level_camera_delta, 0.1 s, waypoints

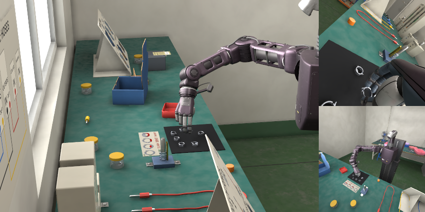R 92 777 1731, 0 100 0, -23 0 -97, 15, tips 13 25 105, 20 53 106, 5 52 106, -8 34 51, -18 33 46. Base. Camera 819, -1 37 93, 100 2 0

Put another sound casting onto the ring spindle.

R491462481500553500486t501507498i500497499m500497499r500500500l500501499 B500500500
